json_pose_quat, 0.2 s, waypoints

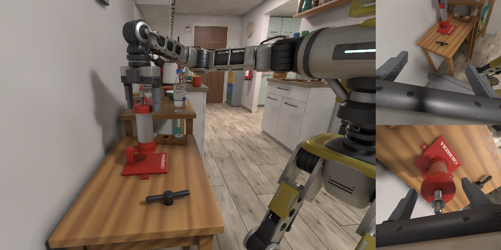R 482 -377 973, 1 0 -100, -64 77 0, 85. L 349 227 1117, 28 -85 -45, -91 -10 -40, 110. Base. Camera 609 168 1100, -44 -83 -33, -88 47 0
{"right": {"position": [0.482, -0.377, 0.973], "rotation": [0.003, -0.340, 0.940, -0.001], "gripper": 0.085}, "left": {"position": [0.349, 0.227, 1.117], "rotation": [0.202, 0.560, -0.641, 0.485], "gripper": 0.110}, "base": [0.000, 0.000, 0.000]}

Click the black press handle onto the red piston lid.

{"right": {"position": [0.482, -0.378, 1.008], "rotation": [0.018, -0.436, 0.900, -0.014], "gripper": 0.077}}
